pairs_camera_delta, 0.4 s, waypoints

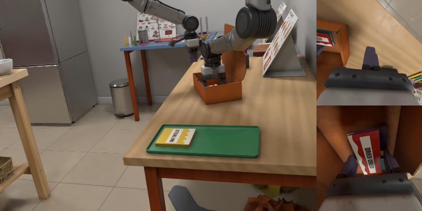R 244 -75 1376, 12 93 35, -99 15 -6, 69. L 170 -223 1532, 13 93 35, -10 -34 94, 0. Base. Camera 469, -12 -93 -35

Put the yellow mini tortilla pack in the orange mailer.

R: position x=-21 y=-76 z=-41 rotation rx=+1.1 ry=+7.5 rz=+2.8 | L: position x=+12 y=-5 z=+7 rotation rx=-0.2 ry=+5.4 rz=+2.2 | base forward=+0 left=+0 turn_left=+0.0
